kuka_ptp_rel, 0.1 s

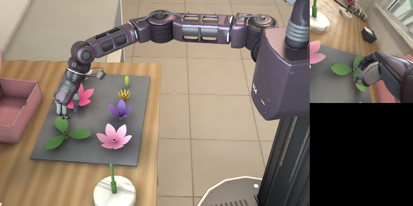R joints 86 30 -93 49 109 -51 -30, 673 -165 99, 0 0 -100, 75 67 0, 24, tips 12 21 104, 20 57 105, 5 58 106, -8 34 56, -18 33 50. Torso joints 594. Base. Camera 599 798 1003, -15 -72 -68, -98 20 0

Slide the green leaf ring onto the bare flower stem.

PTP_REL {A1 0.20, A2 0.42, A3 -0.18, A4 0.94, A5 -0.27, A6 0.21, A7 0.60}
GRIP(24.3)
SET_base({forward 9.3, left 0.6, turn_left 0.51})
